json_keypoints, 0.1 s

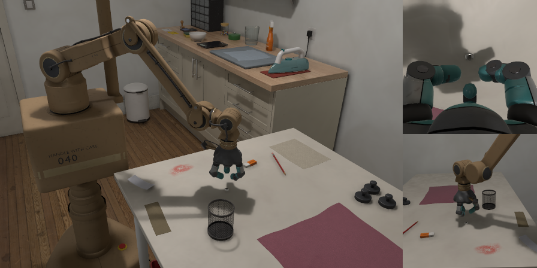R 519 445 866, 0 0 -100, 0 100 0, 30, tips 0 -25 109, 22 13 109, -22 13 109. Camera 1425 -128 1575, -79 41 -45, 46 89 0
{"arm": {"points": [519.4, 445.2, 985.6, 519.4, 420.4, 865.6, 519.4, 470.0, 865.6], "thumb": [0.0, -25.1, 109.4], "index": [21.9, 12.6, 109.4], "middle": [-21.9, 12.7, 109.4]}}

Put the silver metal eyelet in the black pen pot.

{"arm": {"points": [519.9, 445.8, 966.9, 520.0, 420.9, 846.9, 520.0, 470.8, 846.9], "thumb": [0.0, -25.0, 109.2], "index": [22.5, 12.2, 109.6], "middle": [-22.5, 12.2, 109.6]}}
